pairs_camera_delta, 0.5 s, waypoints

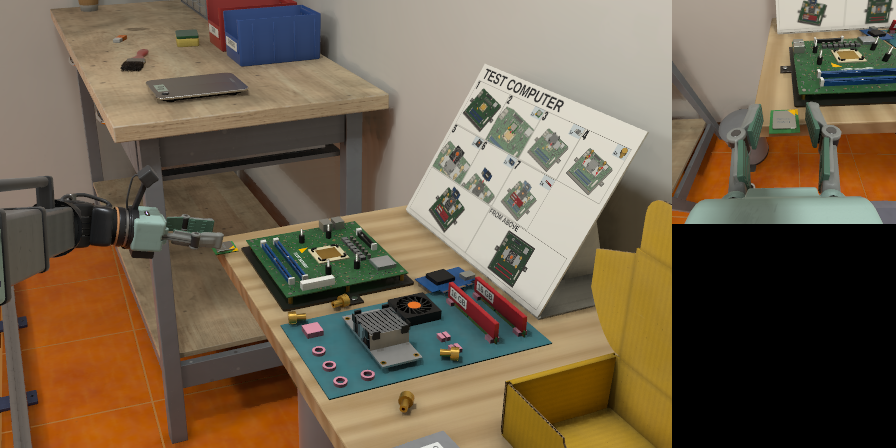R -211 15 1397, 90 7 44, 38 39 -84, 49. Base. Camera 628, -1 -91 -42

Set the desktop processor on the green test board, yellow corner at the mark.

position x=+8 y=-13 z=-2 rotation rx=-14.0 ry=-14.5 rz=+31.2 grip=-11
